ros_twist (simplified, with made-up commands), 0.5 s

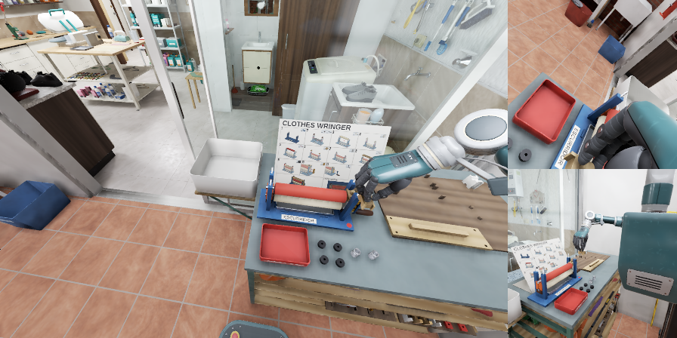R 438 -252 260, 1 1 -100, 0 100 1, 4, tips 15 36 124, 21 53 126, 3 55 125, -12 59 121, -28 57 109. Base. Camera 132 6 636, 69 10 -72, 14 -99 0

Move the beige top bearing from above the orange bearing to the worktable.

twist: {linear: {x: -0.063, y: -0.164, z: -0.144}, angular: {x: 0.00, y: 0.00, z: 0.00}}
gripper: {position: 0.000}
thumb: {thumb_x: -0.002, thumb_y: -0.007, thumb_z: 0.002}
index: {index_x: 0.000, index_y: 0.003, index_z: 0.002}
middle: {middle_x: 0.000, middle_y: 0.000, middle_z: 0.000}
ring: {ring_x: 0.000, ring_y: 0.000, ring_z: 0.000}
little: {little_x: 0.000, little_y: 0.000, little_z: 0.000}
cmd_vel: {linear: {x: 0.000, y: 0.000}, angular: {z: 0.000}}
